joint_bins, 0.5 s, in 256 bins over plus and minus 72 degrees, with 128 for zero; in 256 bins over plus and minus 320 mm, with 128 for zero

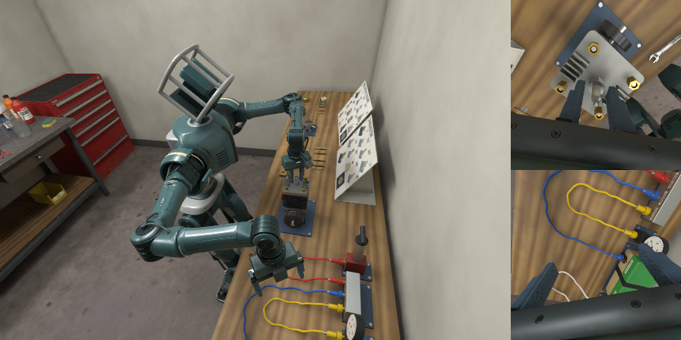R joints 125 75 -113 88 -84 95 -113, 452 -484 309, 12 -1 -99, 82 57 9, 110. L joints 97 18 -90 99 96 -92 -160, 415 11 240, 1 0 -100, -88 -48 -1, 30. Torso joints 429. Base. Camera 548 -825 992, -27 73 -63, 96 28 -9

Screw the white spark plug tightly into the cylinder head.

128 128 128 128 128 128 128 255 131 127 124 127 131 130 227 69 128 128 128 128
